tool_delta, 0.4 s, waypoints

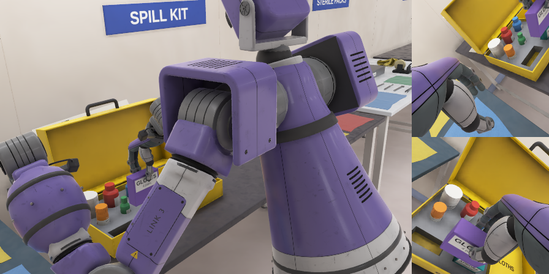R -194 470 987, 0 100 0, -74 0 67, 28, tips 15 25 125, 24 68 125, 6 68 125, -10 43 56. L -355 446 724, 0 100 0, 38 0 -93, 50, tips 15 -14 124, 24 -79 125, 6 -80 125, -10 -40 66. Base. Camera 649, -1 35 94, 100 4 0

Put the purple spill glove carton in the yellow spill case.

R564503505500499497486t502510498i499495499m500495499r500500500 L500501500500500500499t500500500i500500500m500500500r500500500 B499500500
